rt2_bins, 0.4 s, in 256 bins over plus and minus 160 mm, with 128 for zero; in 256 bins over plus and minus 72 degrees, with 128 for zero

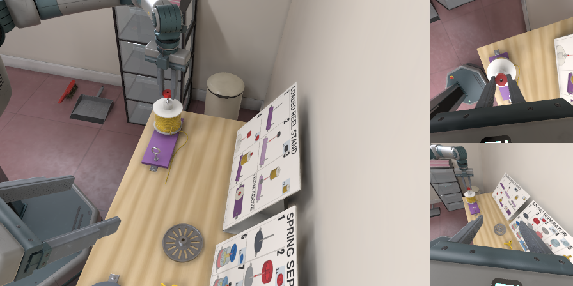R 523 -452 1222, 53 62 -57, 76 -65 0, 100. L 601 135 971, 0 0 -100, 95 -32 0, 31. Base. Camera 667 -726 1668, 9 68 -73, 99 -2 10

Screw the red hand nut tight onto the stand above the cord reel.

0 128 128 128 128 128 128 56 128 127 125 128 128 128 255 128 128 128
